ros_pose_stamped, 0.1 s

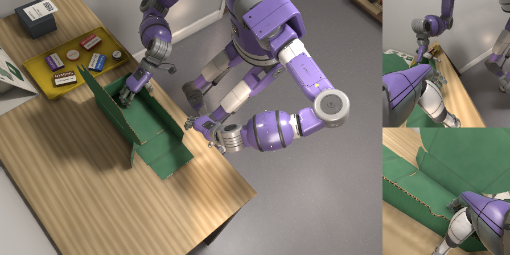R 448 39 19, -3 0 -100, 97 23 -3, 96, tips 15 -13 123, 22 105 124, 4 104 126, -12 107 122. L 317 298 64, 2 -10 -99, -24 97 -10, 83, tips 16 2 124, 21 -96 126, 4 -96 125, -13 -96 122. Base. Camera 758 765 1201, -32 -39 -87, -88 45 13
right_pose: {position: {x: 0.4480, y: 0.0388, z: 0.0191}, orientation: {x: -0.619, y: -0.785, z: 0.010, w: 0.010}}
right_gripper: {position: 0.0960}
right_thumb: {thumb_x: 0.0151, thumb_y: -0.0126, thumb_z: 0.1229}
right_index: {index_x: 0.0215, index_y: 0.1055, index_z: 0.1243}
right_middle: {middle_x: 0.0038, middle_y: 0.1037, middle_z: 0.1255}
right_ring: {ring_x: -0.0123, ring_y: 0.1067, ring_z: 0.1219}
left_pose: {position: {x: 0.3166, y: 0.2981, z: 0.0643}, orientation: {x: -0.120, y: 0.991, z: -0.052, w: 0.005}}
left_gripper: {position: 0.0830}
left_thumb: {thumb_x: 0.0155, thumb_y: 0.0020, thumb_z: 0.1242}
left_index: {index_x: 0.0211, index_y: -0.0960, index_z: 0.1256}
left_middle: {middle_x: 0.0039, middle_y: -0.0961, middle_z: 0.1253}
left_ring: {ring_x: -0.0129, ring_y: -0.0964, ring_z: 0.1217}
base: {forward: 0.0000, left: 0.0000, turn_left: 0.000}

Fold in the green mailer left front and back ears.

right_pose: {position: {x: 0.4471, y: 0.0373, z: 0.0097}, orientation: {x: -0.619, y: -0.785, z: 0.026, w: 0.023}}
right_thumb: {thumb_x: 0.0152, thumb_y: -0.0126, thumb_z: 0.1230}
right_index: {index_x: 0.0215, index_y: 0.1051, index_z: 0.1237}
right_middle: {middle_x: 0.0038, middle_y: 0.1122, middle_z: 0.1256}
left_pose: {position: {x: 0.3187, y: 0.2987, z: 0.0621}, orientation: {x: -0.118, y: 0.992, z: -0.052, w: 0.004}}
left_gripper: {position: 0.0829}
left_index: {index_x: 0.0206, index_y: -0.0954, index_z: 0.1255}
left_middle: {middle_x: 0.0039, middle_y: -0.0959, middle_z: 0.1253}
left_ring: {ring_x: -0.0129, ring_y: -0.0962, ring_z: 0.1217}
base: {forward: -0.0001, left: 0.0002, turn_left: 0.000}
